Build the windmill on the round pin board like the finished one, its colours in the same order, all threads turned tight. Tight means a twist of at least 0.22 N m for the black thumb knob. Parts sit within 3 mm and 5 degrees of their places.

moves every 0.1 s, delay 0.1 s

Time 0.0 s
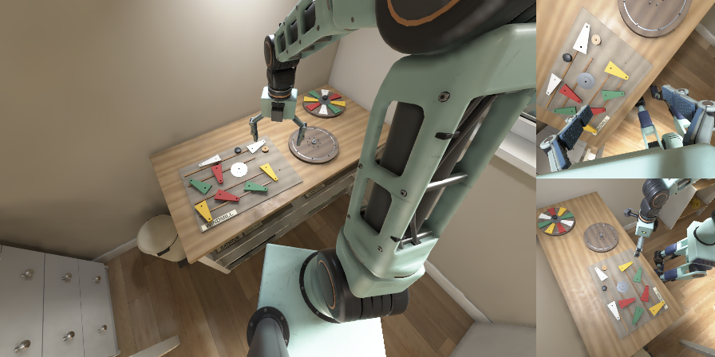C558 R508614361500600500599500485138e531502287

hold
B501500503
B502499512
B504497525
B506496537
B509495548
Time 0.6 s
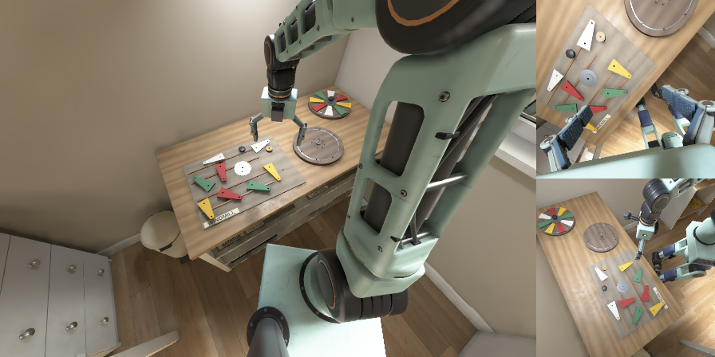C558 R508614362500600500599500485138e532502287

B511495557
B512494564
B512494570
B513493574
B514493577
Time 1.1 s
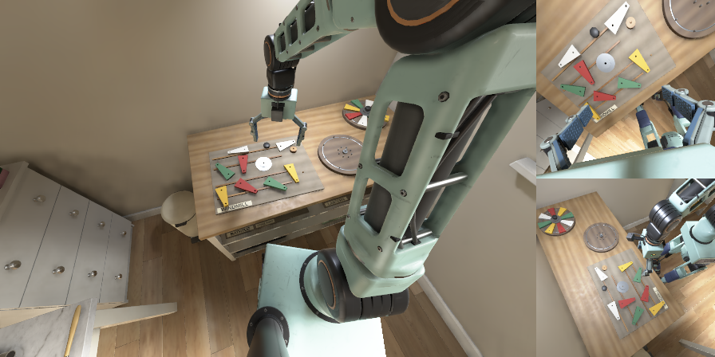C558 R508614362500600500599500485138e532502287

B514493577
B514493574
B513494570
B512494564
B510495557
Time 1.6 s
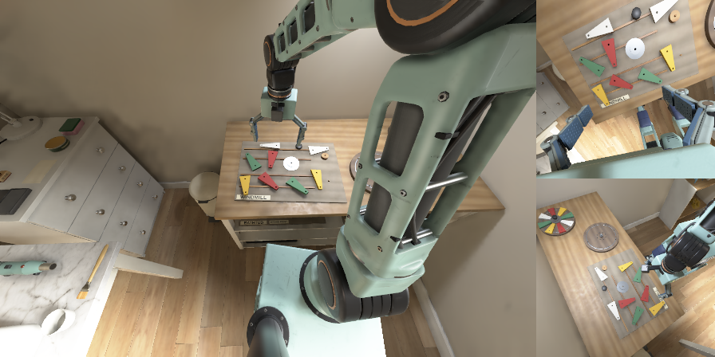C558 R508614361500600500599500485138e532502287

B508496547
B506497536
B504497525
B502498512
hold
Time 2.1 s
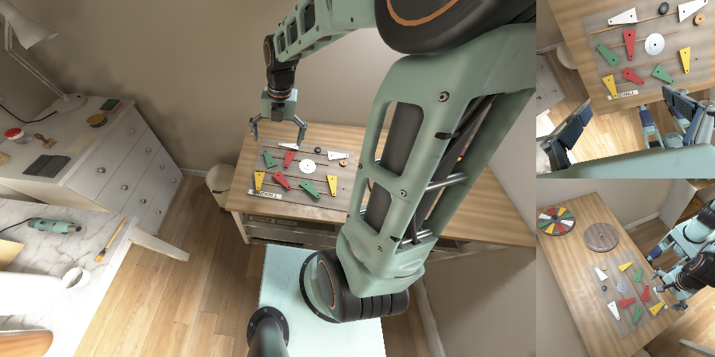C558 R508614361500600500599500485138e531502287

hold
hold
hold
R496510500499499500460
R492522499498499500460
R487534499497498501460
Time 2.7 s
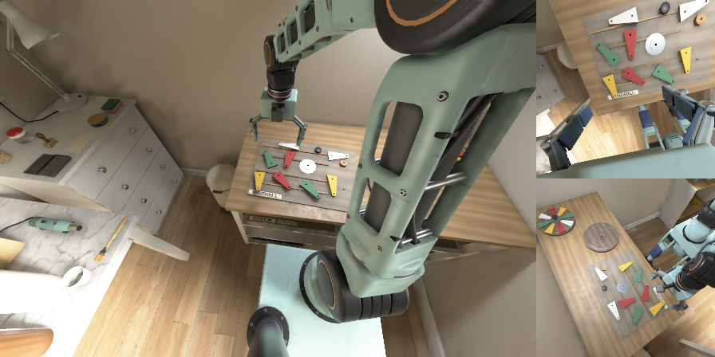C558 R507616362500600500599500485138e531502288

R484541499497498501460
R483544498497498501460
R482544498497497501460
R483544498497497501460
R483544498497498501471
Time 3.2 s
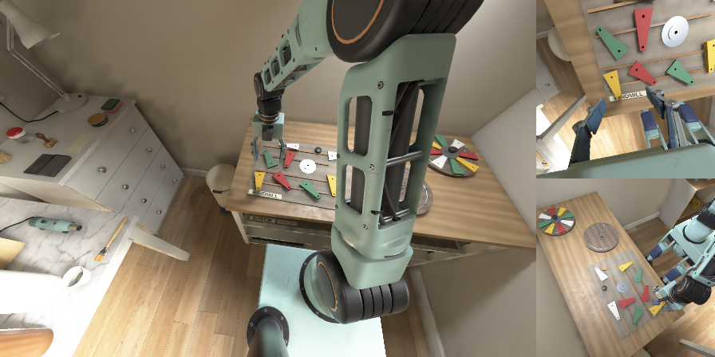C558 R499638361499600494599500489079e527511303

R483543498497498502500
R484539499497498502500
R488531499498498501500
R492521499499499501500
R496510499
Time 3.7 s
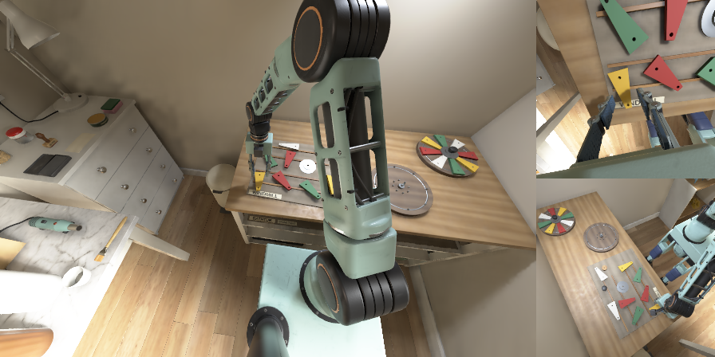C558 R491659360497599487600502493050e521524317

hold
R500500500
hold
hold
R500507500500499500500
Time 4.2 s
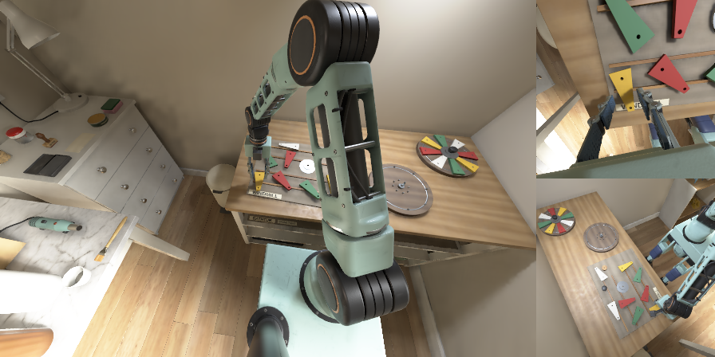C558 R490662360497599487600502493050e520525318

R500514500
R501517500
R501515500
R500513499
R499511499
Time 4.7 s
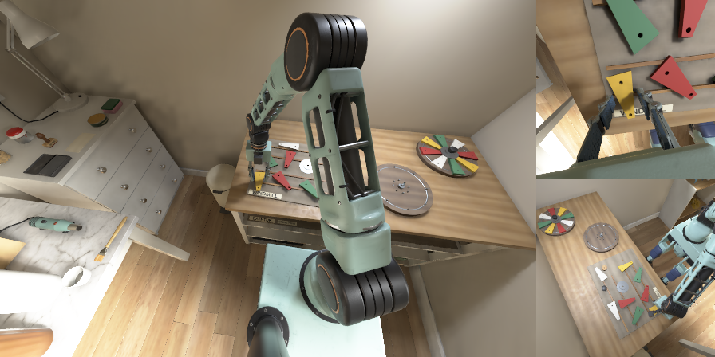C558 R490669359497599487600502494050e520529321

R500506500
R501502500500499499500
hold
R500500499500500500500
R500500500
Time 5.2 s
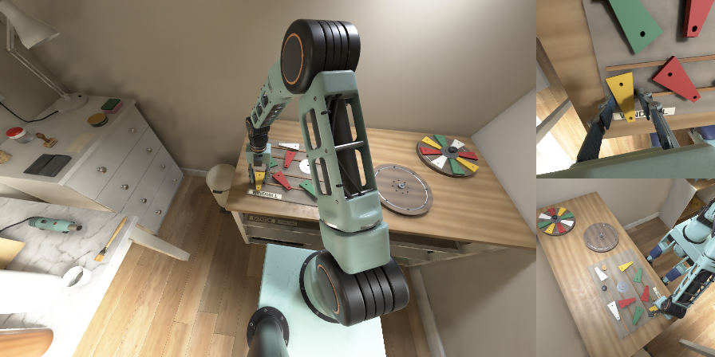C558 R490671359498599487600502495050e518531323

R500500500500500500483
hold
hold
hold
hold
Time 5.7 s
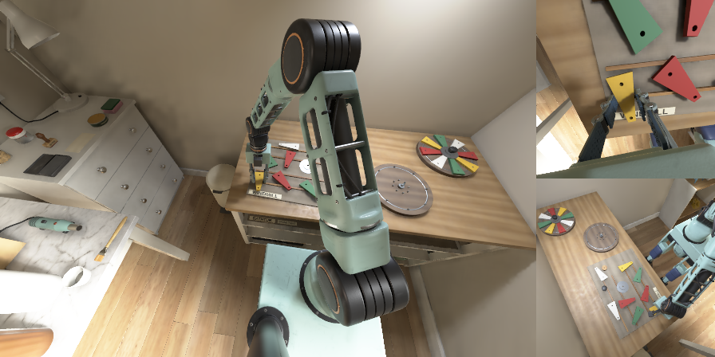C558 R490671359497599487600502495039e518531323

hold
R500500500500500500493
R500500500500500500504
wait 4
R500489500
R503477500
R517469500500498500500
R533470501501495500500
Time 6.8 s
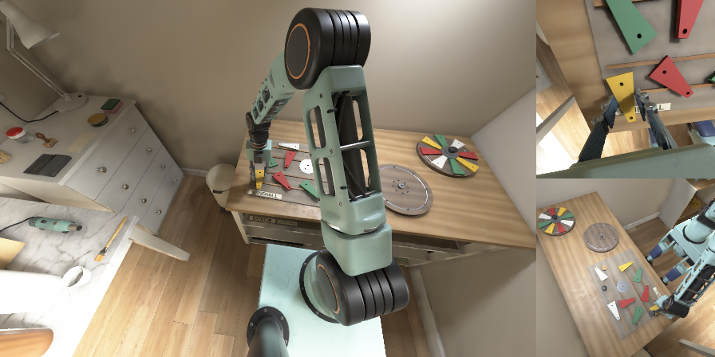C558 R491665359497599487600502495039e520528320

R549481502501493501500
R560492502501491501500
R565498502501491501500
R565499502502491500500
R565500502502491500500
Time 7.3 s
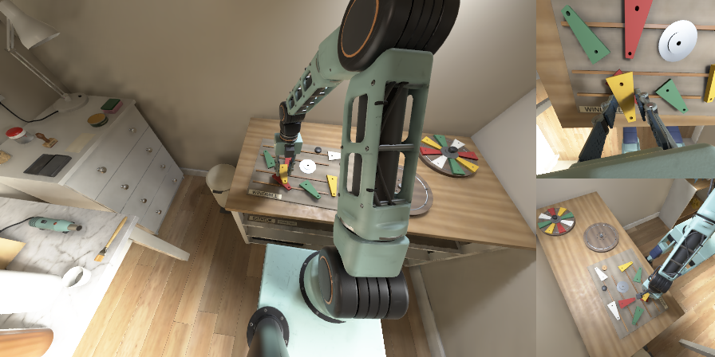C558 R520658360497599490599504510038e536519314

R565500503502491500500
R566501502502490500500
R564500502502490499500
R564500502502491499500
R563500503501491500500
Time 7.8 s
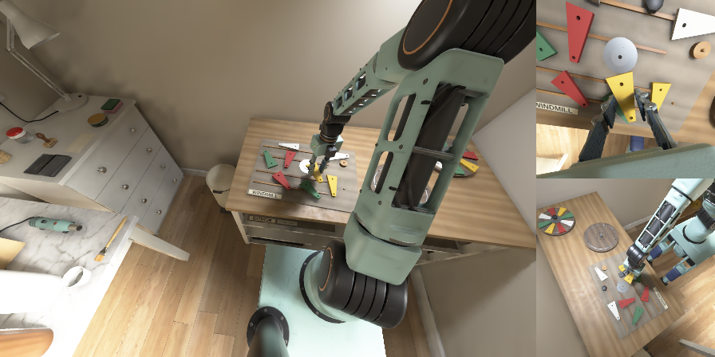C558 R556658361498600494596503528038e555518311

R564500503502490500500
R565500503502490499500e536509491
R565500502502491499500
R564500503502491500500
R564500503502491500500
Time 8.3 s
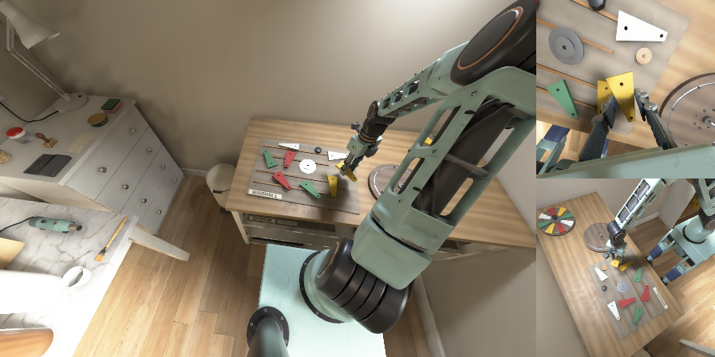C558 R591658362499600496590503544038e574523306

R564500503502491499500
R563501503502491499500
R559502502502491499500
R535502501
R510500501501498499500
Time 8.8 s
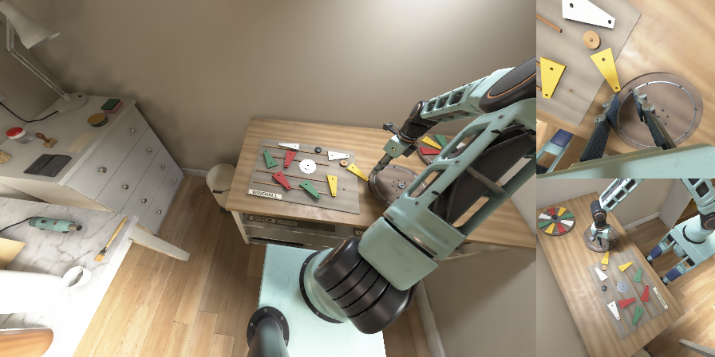C558 R624658363499600499581501558033e591533302

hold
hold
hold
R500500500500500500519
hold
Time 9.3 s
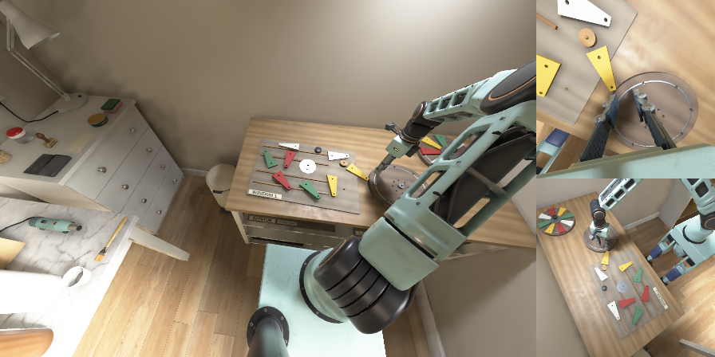C558 R625658363500600500581500559033e592534301

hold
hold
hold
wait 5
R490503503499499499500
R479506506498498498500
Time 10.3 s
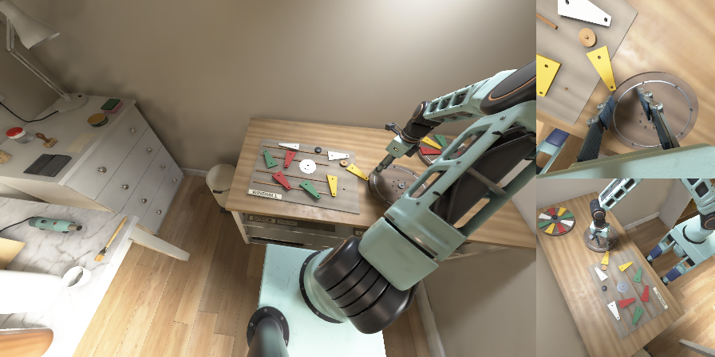C558 R625658363500600500581500559052e593534301

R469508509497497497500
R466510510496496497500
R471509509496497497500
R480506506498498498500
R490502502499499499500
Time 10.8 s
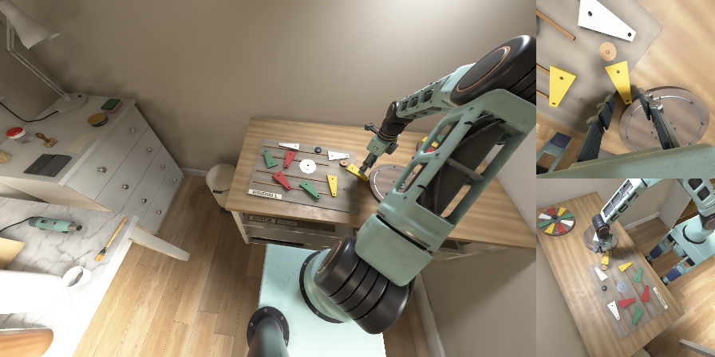C558 R610663368505600494577500563052e584534310

hold
hold
hold
hold
R501507503503499502500
R502514505505499504500
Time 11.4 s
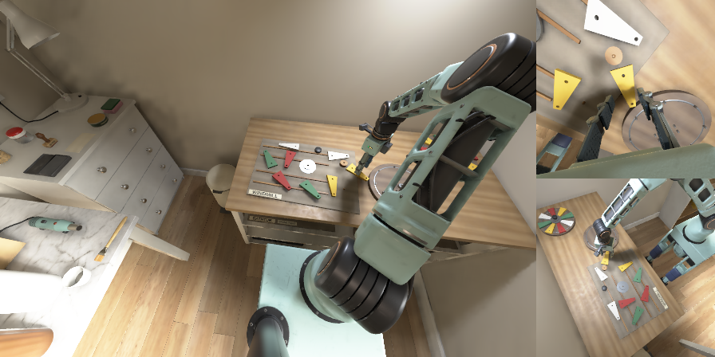C558 R608663368506600493577500564052e582534311

R502517504505499505500
R501517504504499504500
R501515503
R500513501
R500508500
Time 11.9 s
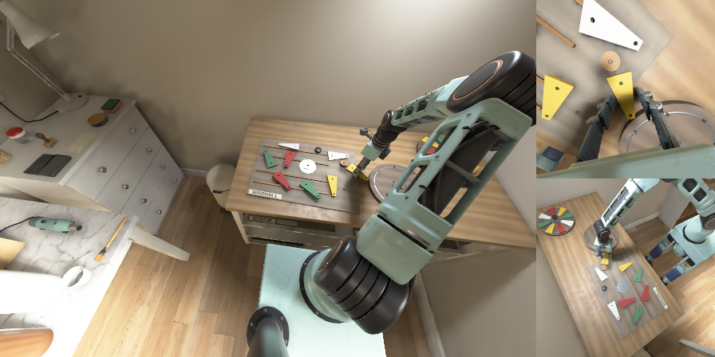C558 R608671370499600500576500565052e588539310

hold
hold
R500500500500500500481
hold
hold
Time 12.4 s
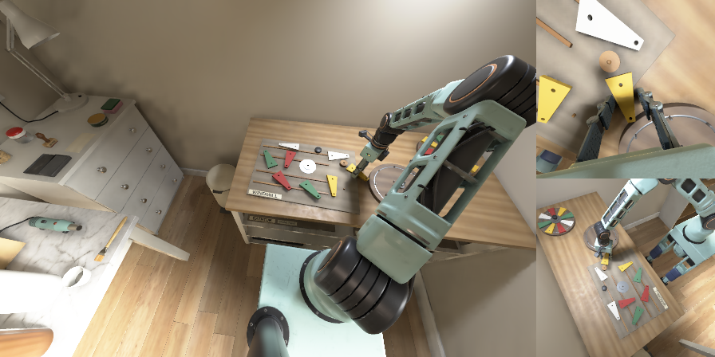C558 R608673370499600500576500565050e589540311

hold
hold
hold
R500501500500500500493
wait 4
R500490500
R502478499
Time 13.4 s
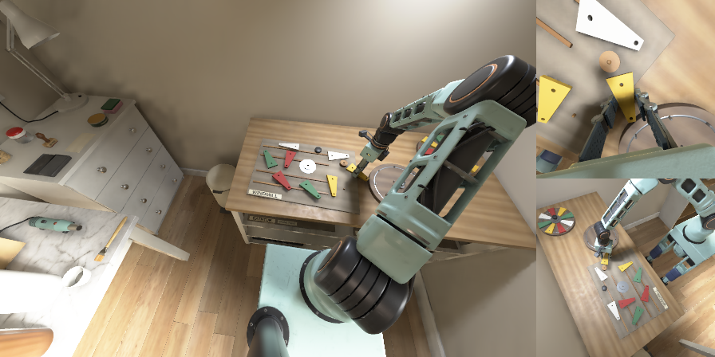C558 R608673370499600500576500565039e589540311

R512468497
R524466495500500500500
R541475493
R553489490500501500500
R553502490
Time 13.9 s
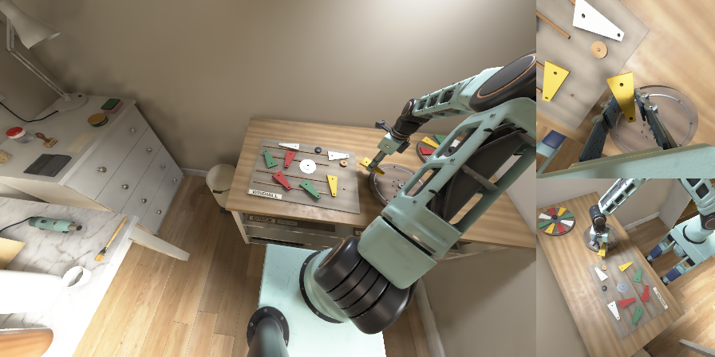C558 R622658368500600501576500565039e591534304

R544510491500501499500
R528515494
R514516498
R505510500
hold
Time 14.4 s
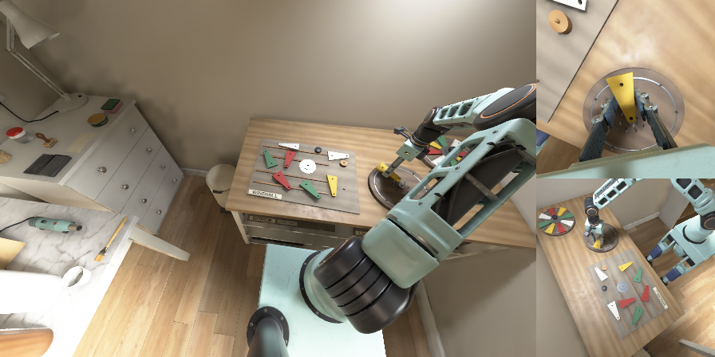C558 R638665364500600501577500564039e599543302

hold
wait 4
R500501500
R501503501499501500500
R501505502499502500500
R500506502500503500500
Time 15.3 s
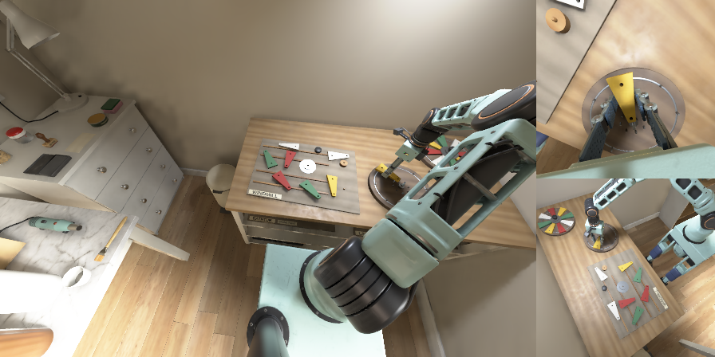C558 R638665364500600500577500564039e599544303

R500505501
R500505500500501500500
R501506500
R500506500
R500506500
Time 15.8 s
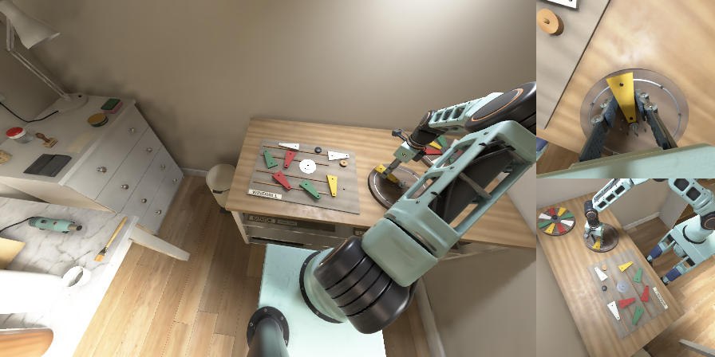C558 R639668365500600500579500561039e600547304

R500506500
R500504500
R500502500
hold
hold
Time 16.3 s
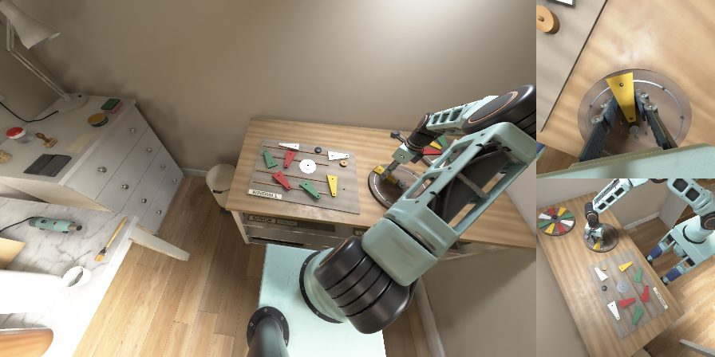C558 R639670365500600500579500561039e600548305

R500500500500500500510
R500500500500500500509
hold
hold
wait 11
R500488500
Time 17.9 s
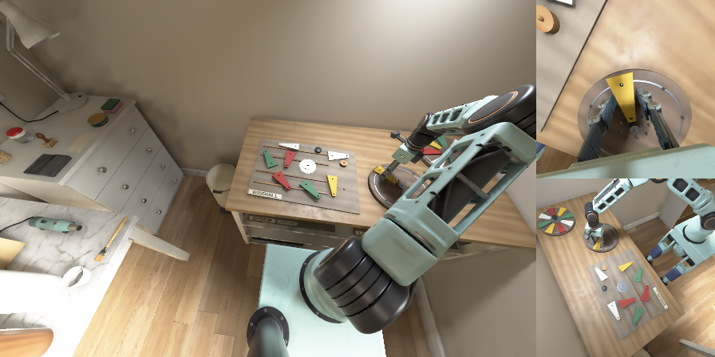C558 R639670365500600500579500561048e600548305

R497477500500500500503
R482471499
R465473497
R449482497500501500500
R439492497
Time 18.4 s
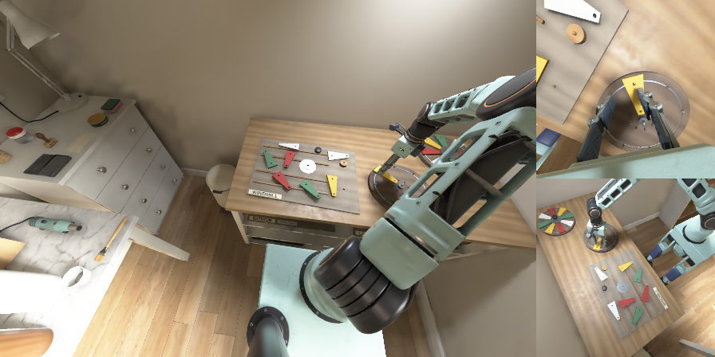C558 R628658364501600501579499561051e595537302

R435499496499501501500
R437500496499502501500
R436500496
R436500496
R436500496500501500500e473487504
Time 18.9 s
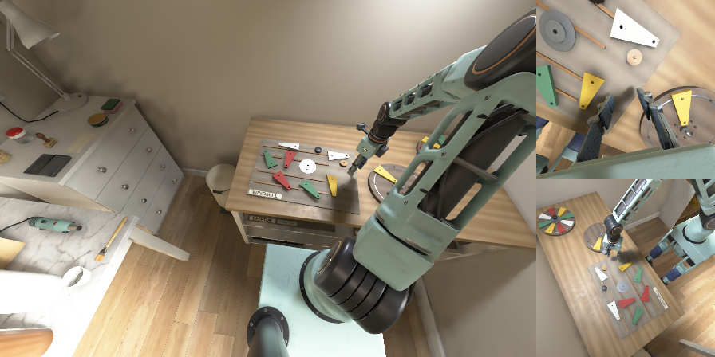C558 R593657363500600500580500559051e579524304

R436500496e472489505
R437500497500501501500e470491506
R436501497
R436500496499501501500
R436500496
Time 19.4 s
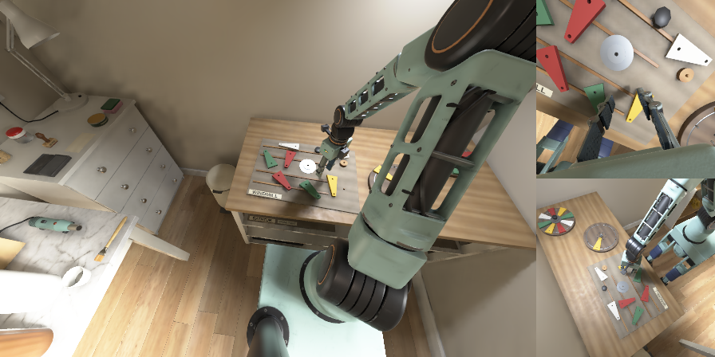C558 R558658361500600500581499558051e561517307

R436500497500501500500
R438502497
R444504497500501501500
R452507497
R466509498
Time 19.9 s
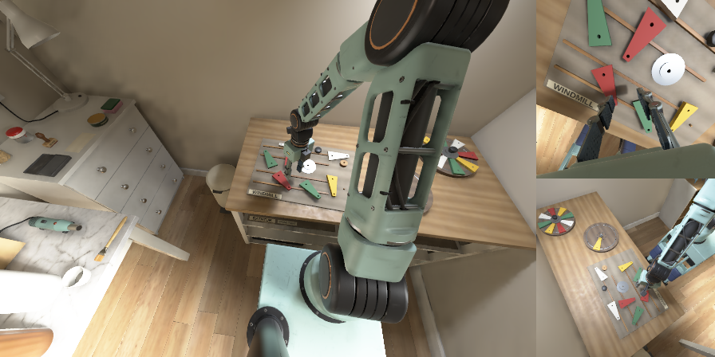C558 R525659359501600500583500556051e543516311

R480511499
R492507500
hold
hold
R500500500
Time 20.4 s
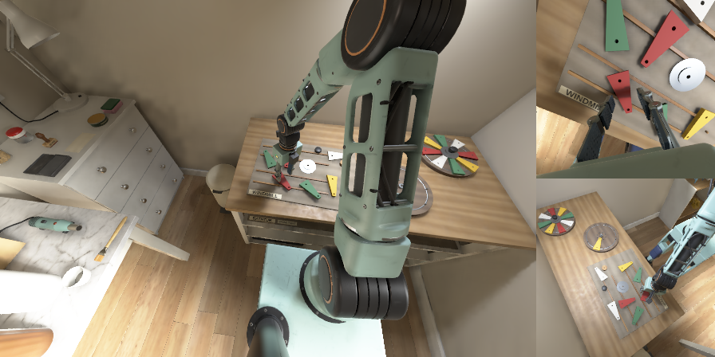C558 R518662359500600500583500556051e537519314

hold
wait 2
R499507499500501500500
R498514498
R498516499
R499514499501500500500
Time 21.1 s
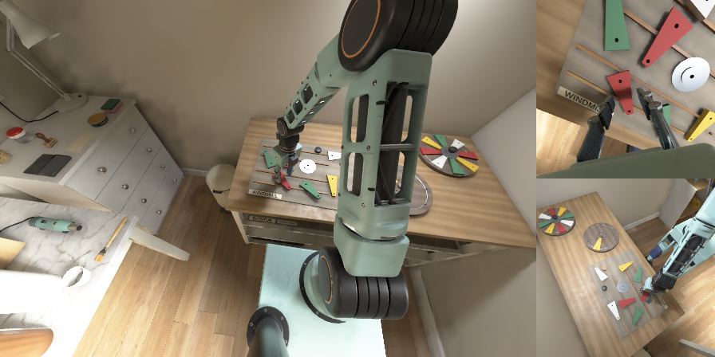C558 R517665359500600500583500556051e536520315

R500512500
R500510500
R500506500
hold
hold
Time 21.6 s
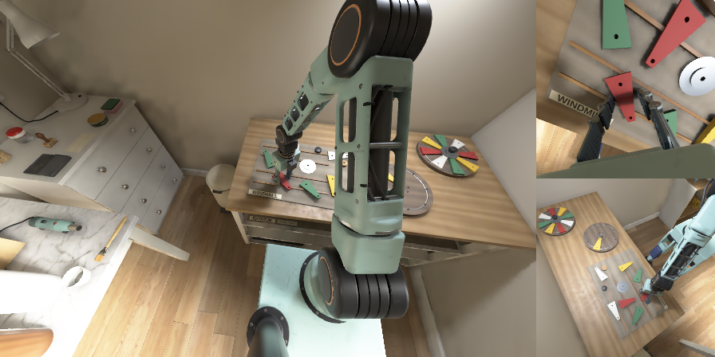C558 R517671358500600500583500556051e535524319

R500500500500500500481
hold
hold
hold
hold
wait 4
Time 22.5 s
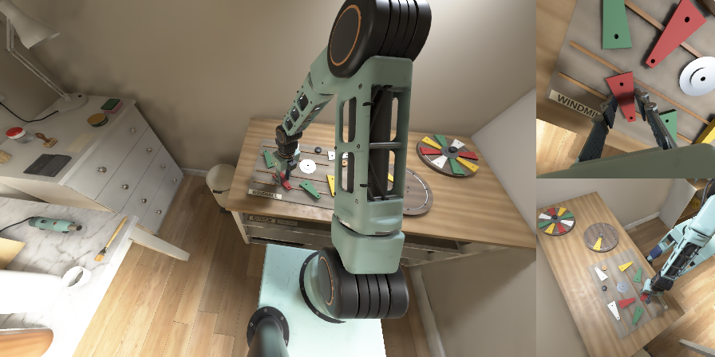C558 R517671358500600501583500556039e535524319

hold
R500500500500500500492
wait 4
R500489500
R502478500500499500500
R515470499500496500500
R531471498499494500500
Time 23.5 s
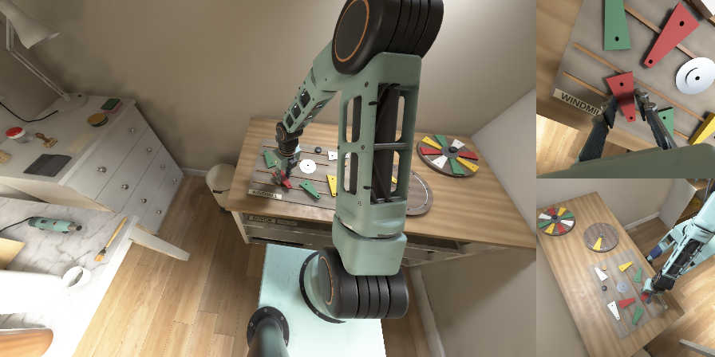C558 R517666358500600501583500556038e536521316

R548480497499490500500
R558491497500488500500
R562498496500487500500
R563500496500486500500
R563500496500486500500
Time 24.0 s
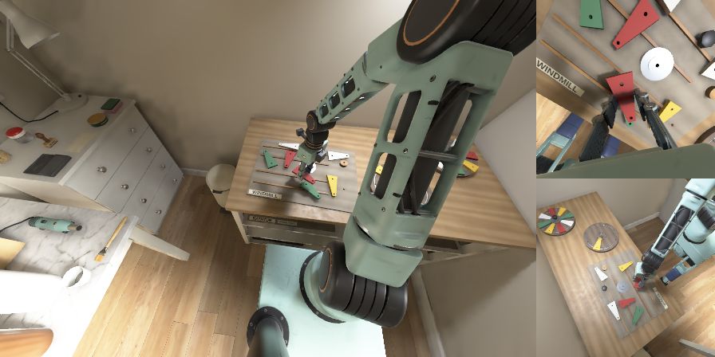C558 R543657357500600501571500571038e553515307

R564500497500486500500
R563500497500487499500
R563500497500486499500
R562500496500486499500
R562500496500486500500
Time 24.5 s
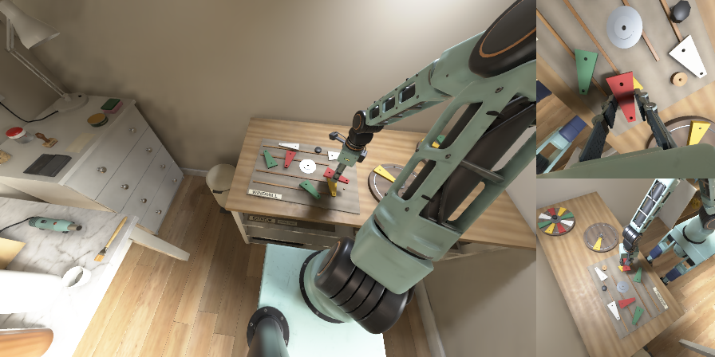C558 R577657355499600501550500586038e574518300

R563500497500486500500
R562501497500487500500e535516485
R561502497501487499500e533518485
R559504497501487499500
R553509497500488499500
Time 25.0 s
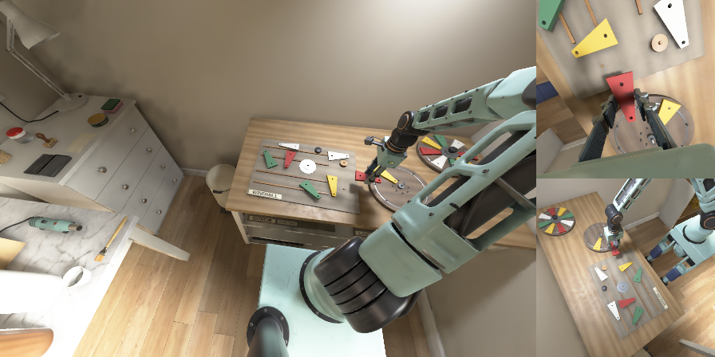C558 R611658353499600501527499596038e593526291

R544514499500491499500
R528517499500494499500
R513516500
R504510500501499499500
hold
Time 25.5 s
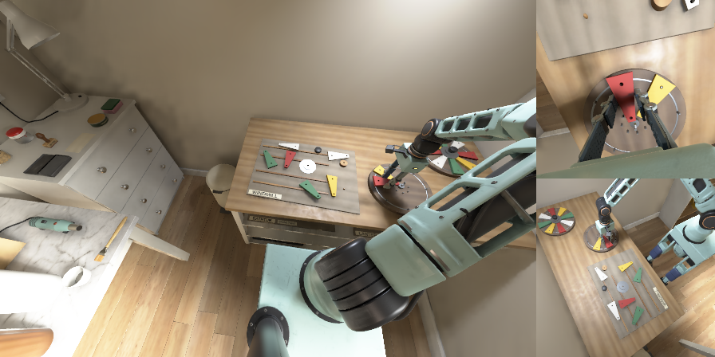C558 R631665351499600501513499599038e603537290

hold
hold
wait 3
R500501501
R500503501
R500505501
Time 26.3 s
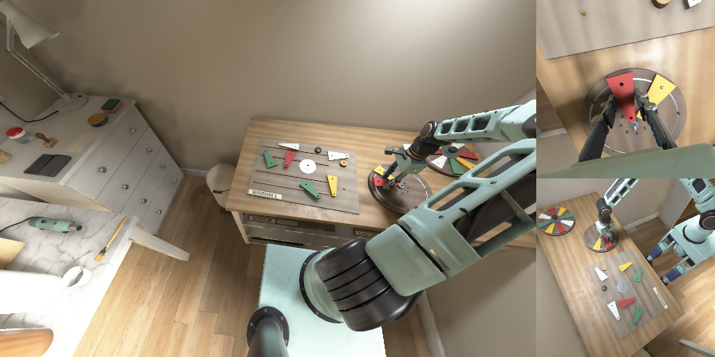C558 R631666352500600501512499599038e604538290

R500505501
R500505500
R500505500
R500506500
R500505500
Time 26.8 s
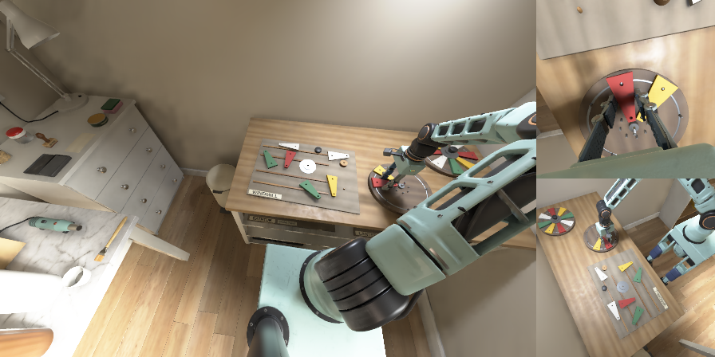C558 R631669352500600501512499599038e604539291

R500504500
hold
hold
R500500500500500500510
R500500500500500500509
